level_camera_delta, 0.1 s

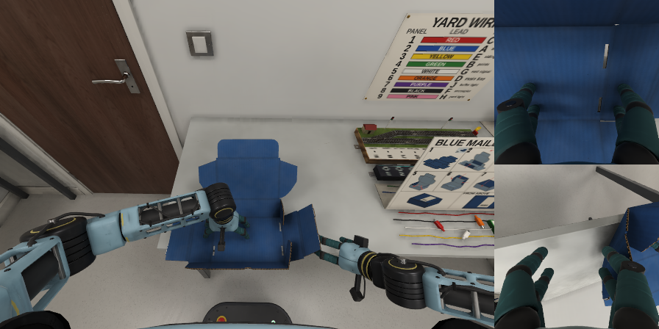R 238 636 185, -26 80 53, -95 -31 0, 79, tips 19 -50 135, 19 45 136, -19 43 136, -19 -45 136. L -67 689 249, 0 100 4, -100 0 2, 112, tips 18 66 131, 19 -66 131, -19 -66 131, -19 66 131. Base. Head 1 53. Camera 1504, 0 80 60, 100 0 0

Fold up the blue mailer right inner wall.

R477488517481493510470t500511499i500482498m500483498r500518498 L500505499500501499489t500494502i500504502m500501501r500499501 B500500500
